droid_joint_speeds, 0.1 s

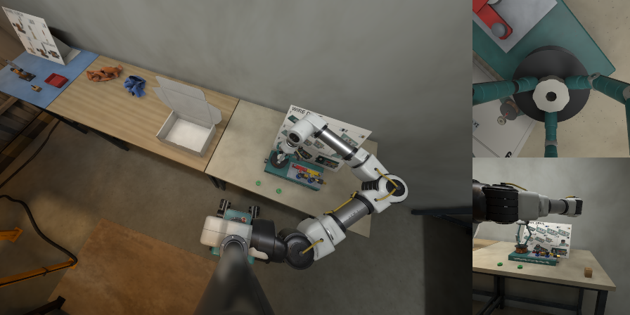R joints 103 53 -93 110 -84 92 139, 466 -178 104, 1 0 -100, -15 99 0, 36, tips 0 -24 199, 21 12 199, -22 12 199. Torso joints 308. Base. Camera 92 3 957, 35 8 -93, 21 -98 -1

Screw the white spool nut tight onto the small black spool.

[-0.01, 0.01, 0.02, 0.00, 0.00, 0.02, 0.25, 0.88, 0.000, 0.000, 0.000, 0.000, 0.000, 0.000, 0.000, 0.000, 0.000, 0.000, 0.000, 0.000, 0.00]
